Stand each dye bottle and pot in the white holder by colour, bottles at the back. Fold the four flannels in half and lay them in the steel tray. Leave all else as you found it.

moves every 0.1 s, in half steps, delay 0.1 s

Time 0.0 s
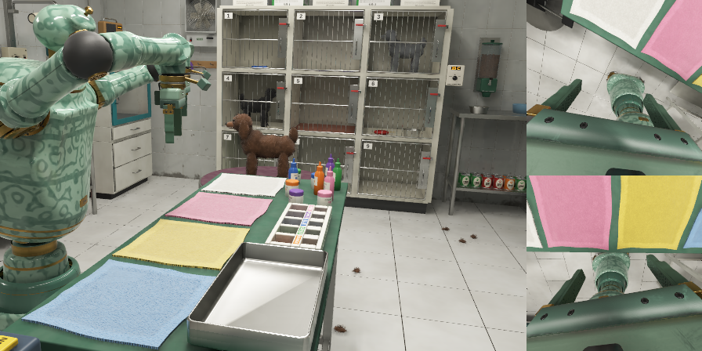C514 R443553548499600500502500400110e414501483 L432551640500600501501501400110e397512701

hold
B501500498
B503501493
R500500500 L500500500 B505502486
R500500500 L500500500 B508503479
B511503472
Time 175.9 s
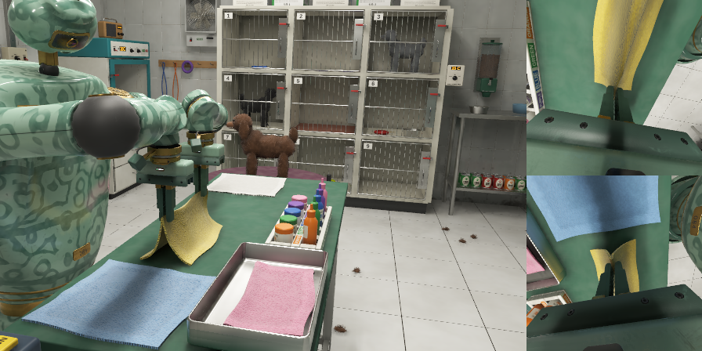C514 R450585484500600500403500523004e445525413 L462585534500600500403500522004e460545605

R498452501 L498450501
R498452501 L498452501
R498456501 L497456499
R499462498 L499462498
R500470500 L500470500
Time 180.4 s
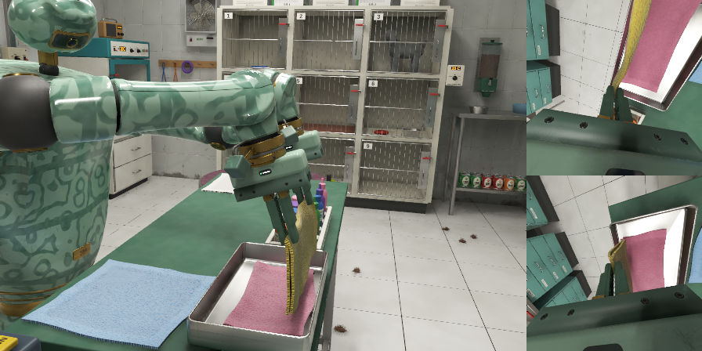C514 R514571413532594492408533520004e431520388 L525571463531595494407532520004e476543527

R513532499500500496500 L517532499497500495500
R503524501 L504524500
R498514501 L499514503
R498504501
hold
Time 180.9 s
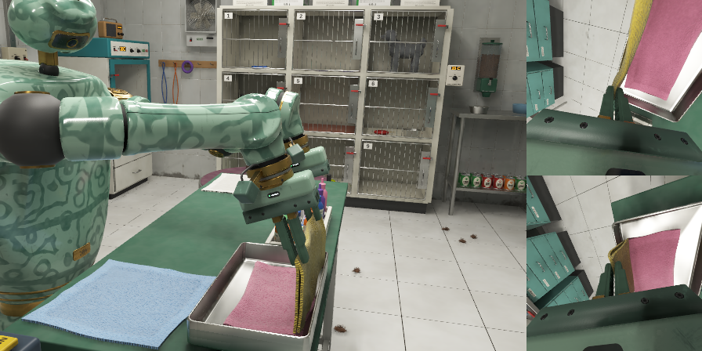C514 R515577413533594492408534520004e431523388 L527577463533594493408534520004e476547527

hold
hold
hold
hold
hold
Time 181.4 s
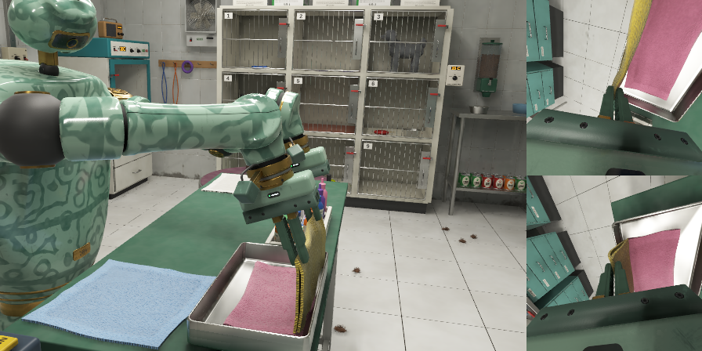C514 R515577413533594492408534520004e431523388 L527577463533594493408534520004e476547527

hold
hold
hold
hold
hold
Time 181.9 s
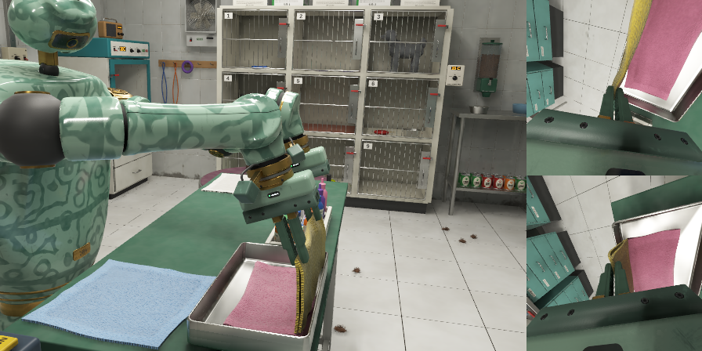C514 R515577413533594492408534520004e431523388 L527577463533594493408534520004e476547527

hold
hold
hold
R498500501
R496504502 L496504502
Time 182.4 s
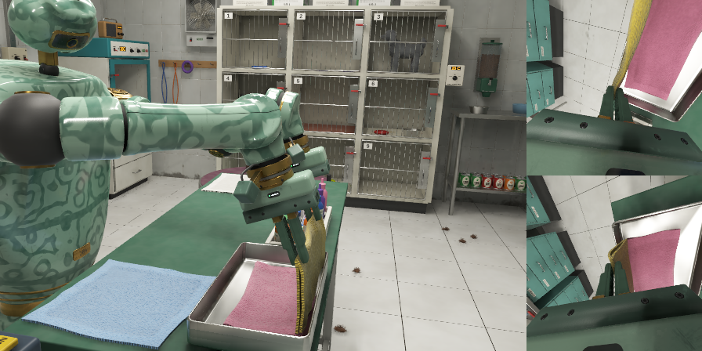C514 R515577413533594492408534520004e431523388 L527577463533594493408534520004e476547527

R494508501 L494510501
R490512502 L490514502
R486516504 L486516504
R483516506 L482516504
R480516505 L480516505
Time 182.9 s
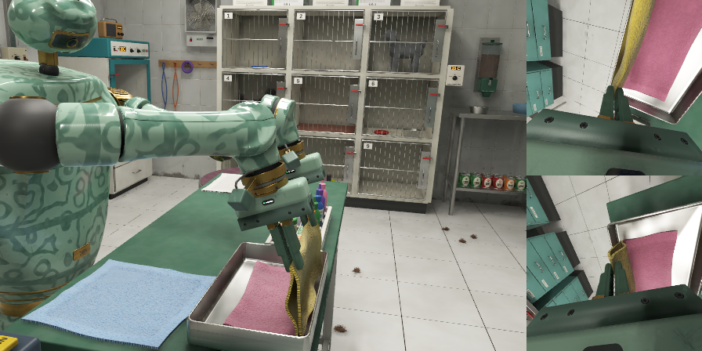C514 R513581414534594492408534520004e430525386 L524581464534594493408534520004e476551530

R478516504 L480516505
R478516506 L478516506
R480516505 L478516506
R480516505 L481516507
R480516505 L480516505
